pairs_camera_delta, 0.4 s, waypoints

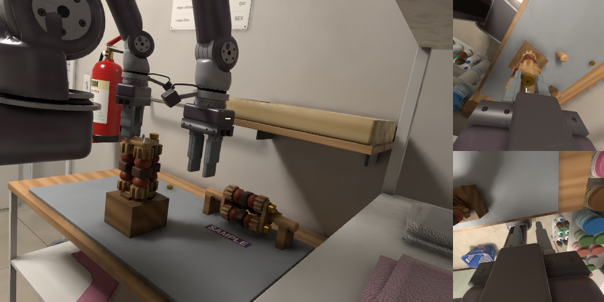R -50 34 604, -14 97 19, 77 23 -59, 31. L -253 -50 800, -15 97 19, 21 -15 97, 31. Base. Camera 405, 14 -97 -19

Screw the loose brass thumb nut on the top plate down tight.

R: position x=+0 y=+0 z=+0 | L: position x=+0 y=+0 z=+0 rotation rx=-1.8 ry=+9.6 rz=+1.6 grip=-15 | base forward=+0 left=+0 turn_left=+0.0
